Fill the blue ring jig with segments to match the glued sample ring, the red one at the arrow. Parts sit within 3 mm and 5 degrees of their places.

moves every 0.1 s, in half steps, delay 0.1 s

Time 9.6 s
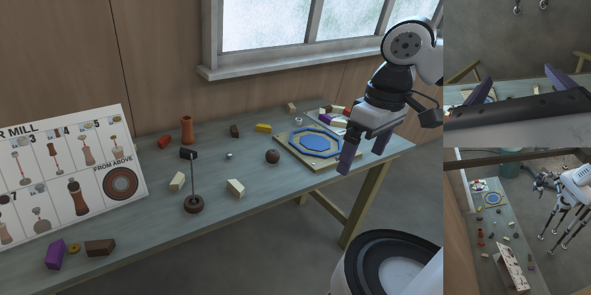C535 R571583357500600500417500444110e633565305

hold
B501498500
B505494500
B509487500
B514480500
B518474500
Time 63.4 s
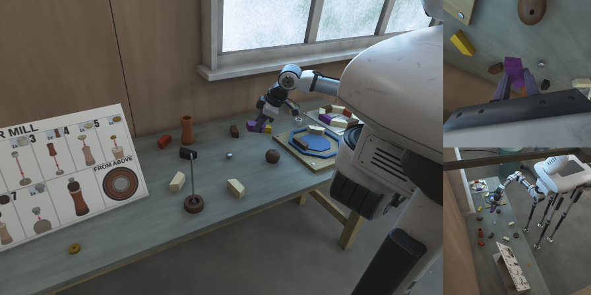C535 R536626468464590523484518403027e635584415

R592516553494468497500
R594514553492468497500
R594512553490468497500e500516502
R594512553490468497500e490506511
R594512551490468497500e483500520
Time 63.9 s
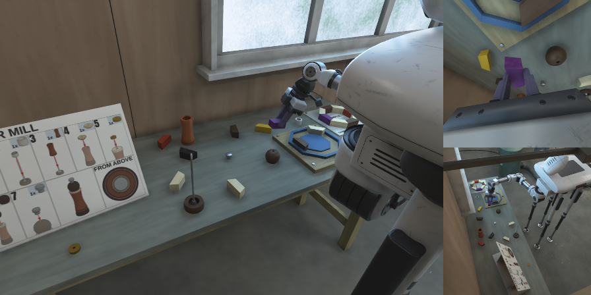C535 R560630483461592505514512402027e639592411

R594514551491468495500e476494527
R592516551491468493500
R586516548491470493500
R570522538493478493500
R549522527497486494500
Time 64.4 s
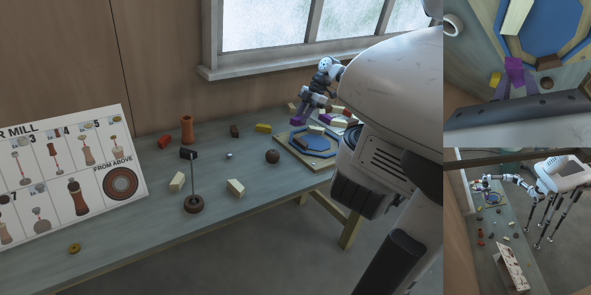C535 R584634496465593486541502409027e631592418

R524516513499492496500
hold
R500500500
Re500482500
hold
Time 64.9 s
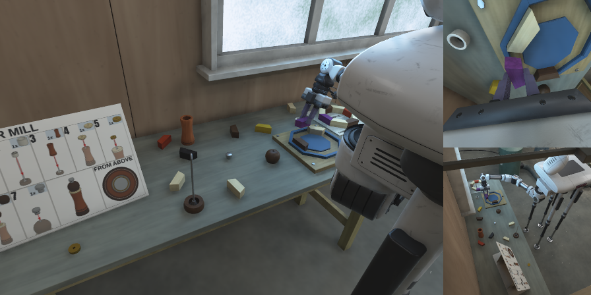C535 R589637498468593484545500411027e628592421

Re500488500
hold
hold
R500508502500500502500
R500518502499500504500
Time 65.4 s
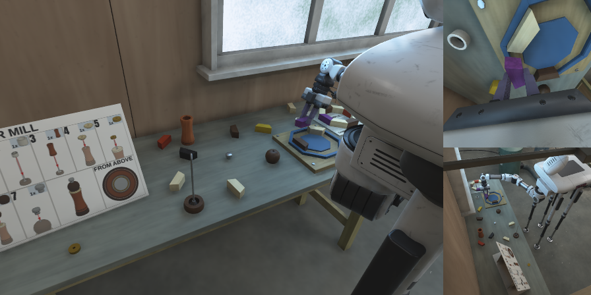C535 R589637498468593484545500411027e628590421

R500526500
R501526496
R503526494
R503526494
R503524496
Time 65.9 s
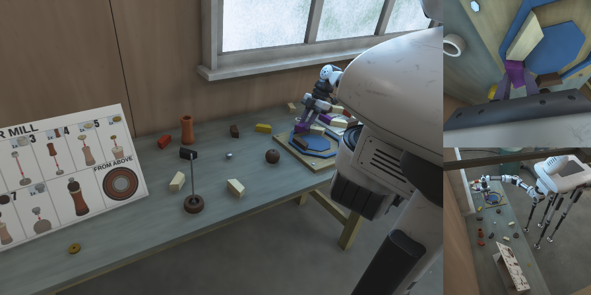C535 R589643498466593484545501411027e628594420

R500520498
R500514500
R500508502
R500504502
hold
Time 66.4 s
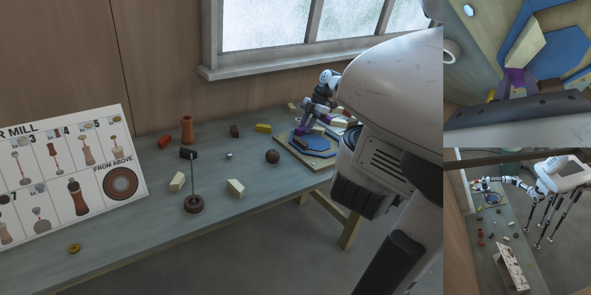C535 R589647498467593483545500411027e629596420

hold
R500502500500498500523
hold
hold
hold
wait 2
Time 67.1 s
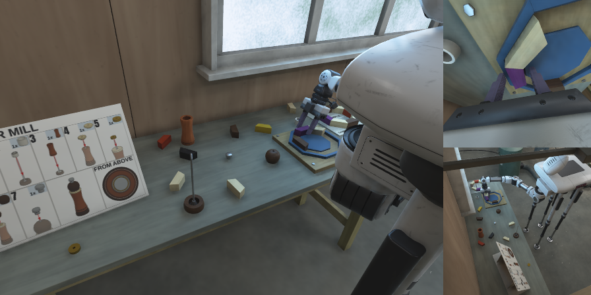C535 R589648498467593483546500411050e629597420

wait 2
R500476502502500502500e502484500
R496452501504500503500e507470495
R468446496511498506500
R435458489519496507500
R409472484527494508500
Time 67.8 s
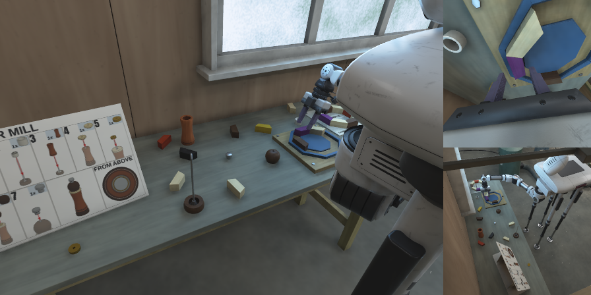C535 R587640497465593487546505411050e630593419

R398482478531494506500e525506477
R392488478534494504500
R390490479534494499500
R390492481535494495500
R390494481534496490500e486480516
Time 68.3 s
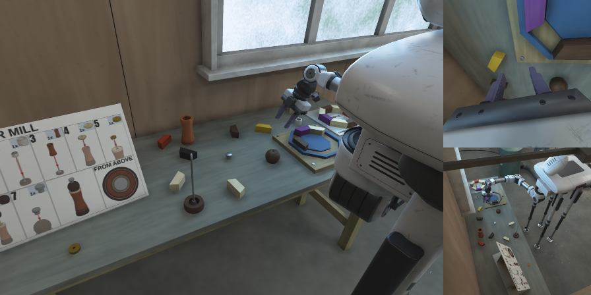C535 R560635492462592511550530419050e635594414

R391492483534496488500
R391488483534494488500e461466533
R392484480530490488500e455464536
R392476476526486489500e442462541
R395474472520484489500e434462542
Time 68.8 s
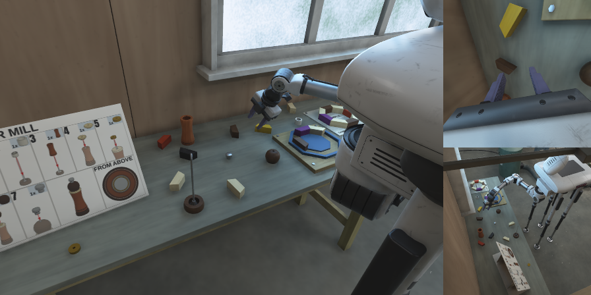C535 R531632487470588536559547434050e627587422

R395474472518484488500
R393474472516482488500
R393478472516482486500
R393482474514484484500e398464535
R392486476512486483500e389464530
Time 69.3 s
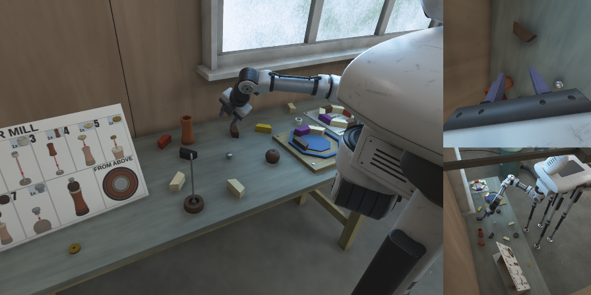C535 R503626479474585546573549452050e606578432

R390492477510488483500e382472525
R390500481509490481500e375480518
R391508487505492478500e365488510
R392514490503494478500e361500502
R394520494501496478500e360508491
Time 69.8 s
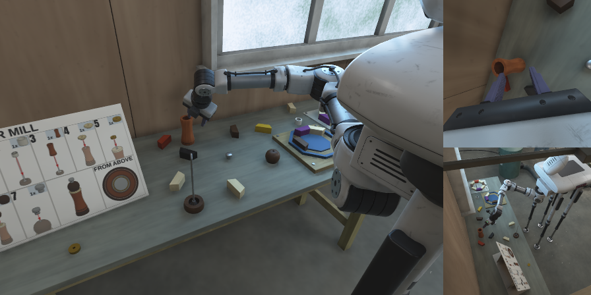C535 R475625474483585551585538464050e574572438

R395530498499498478500e360514479
R401538503497498479500
R410544506496500481500
R434546511496500485500
R458544511497500492500
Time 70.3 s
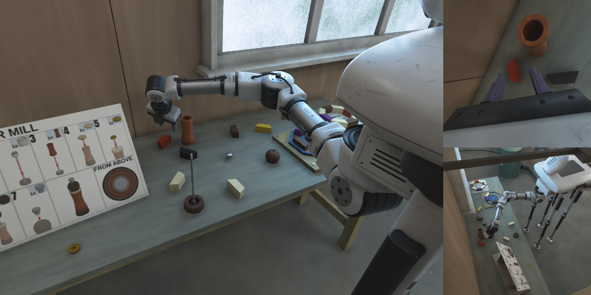C535 R448633474499587549592520466050e537577431

R483528510
R495510505500500500500
hold
hold
R501520506500502500500
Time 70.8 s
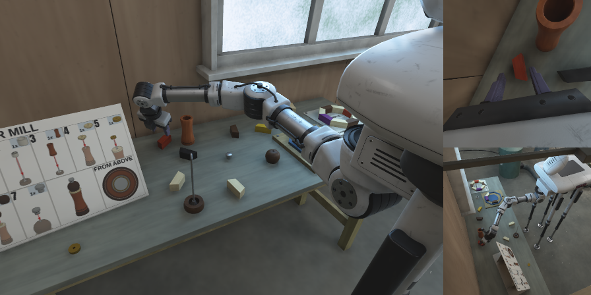C535 R442639475503588548593516466050e528581428

R502538512
R502548514
R502546514
R501540510e492516499
R501528506
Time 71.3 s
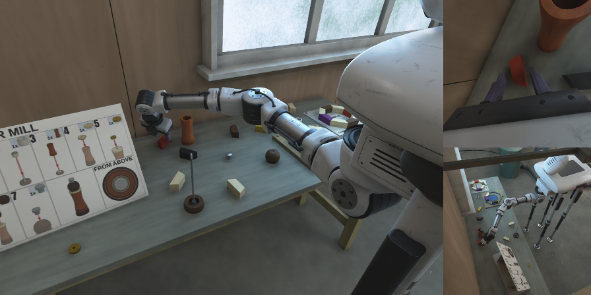C535 R442648478503588548592515465050e527587428

R500514502
hold
hold
R500498500500502500460
R500500500500502500460
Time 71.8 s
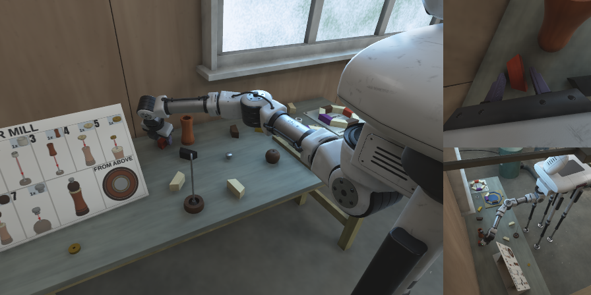C535 R442652479503588548592516465050e526588427

R500500500500500500460
hold
R500500500500500500465
R500500500
hold
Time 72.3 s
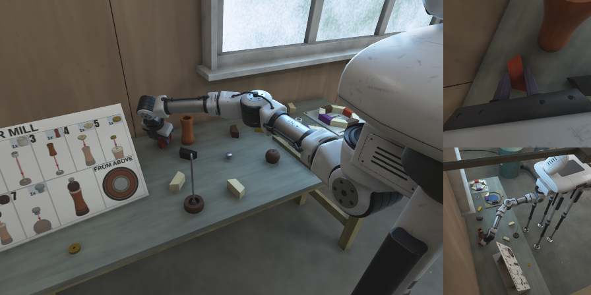C535 R442652479504588548592516464027e526588427

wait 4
R501478492
R505454480500498502500
R523446463501494506500
R547454448503492510500e588454536
R570466445502494512500e610456537
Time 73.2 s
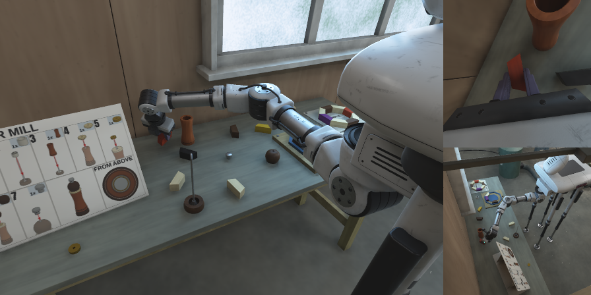C535 R446643473500587549593519467027e532584430

R587476451500496512500e619468532
R600484465498498512500e622480526
R606490478496502512500e627482517
R608494490494506511500
R611498501495508509500
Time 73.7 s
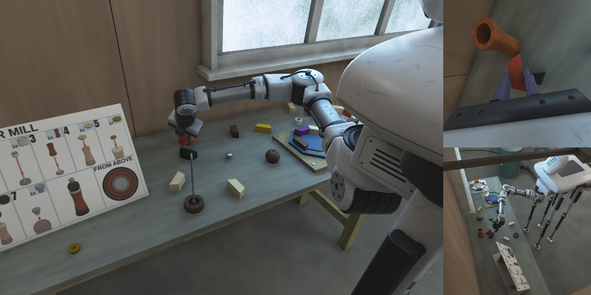C535 R470638463488587549590530469027e563575438

R612498511497510506500
R613498513497512504500e607492486
R613498515497514504500e602490479
R613498515498514502500e602492473
R613498513498512500500e597492467
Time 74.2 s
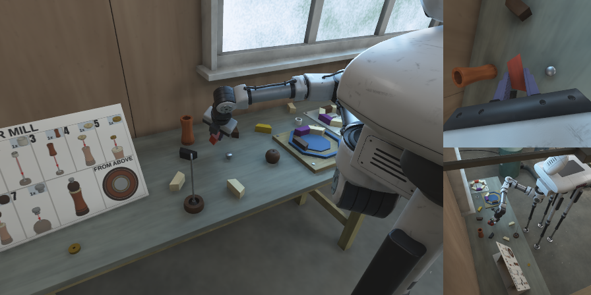C535 R499637466488587548585534459027e592574436

R614498509498512498500e592490462
R615496503501512494500e586486457
R615494499501512490500e579482454
R614494491502510486500e571478451
R615494487500512484500e565474448
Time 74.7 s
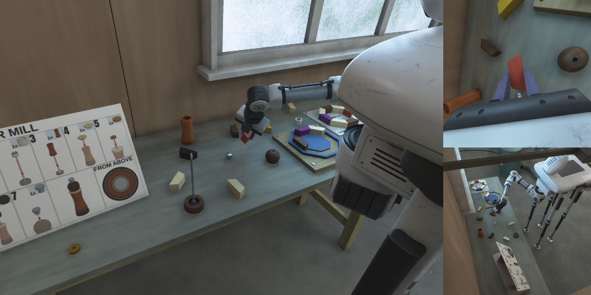C535 R530636467498587549581530450027e617571426

R615494483498514482500e555474449
R616494481497516479500e549470448
R617496481495518479500e545470448
R617500485492522483500e547498452
R618502492492526487500e550522454
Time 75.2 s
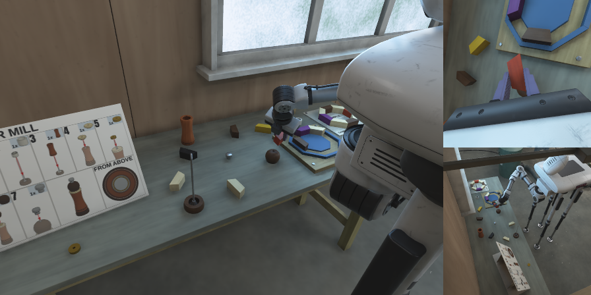C535 R560634463519587546578516439027e632564412

R618504496491528489500
R617504499489530490500
R615506503489532492500
R610510505490532497500
R604516506492530499500
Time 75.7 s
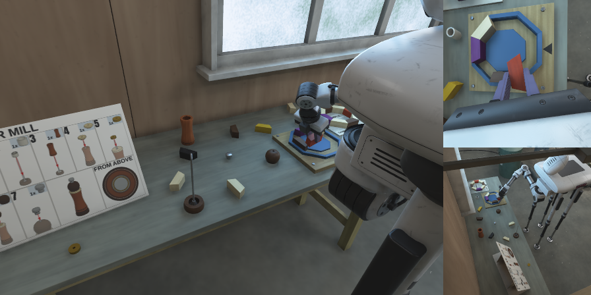C535 R591636462536588530560503420027e644566399

R582522505494524499500e518508474
R556524503496516499500e510506485
R528516504500508500500
R510506501500504500500
hold
